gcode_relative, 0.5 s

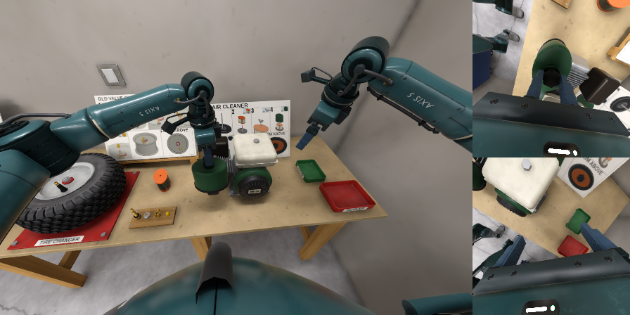R 490 -258 332, 32 6 -94, 73 -65 21, 110. L 485 48 260, 0 0 -100, 98 18 0, 30. Base. Head -5 42. Camera 113 -7 590, 74 -7 -67, -9 -100 0

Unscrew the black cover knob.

T2 G91 G1 X-0.3 Y0.9 Z1.2 A0.2 B-0.2 C-12.0 S45.4
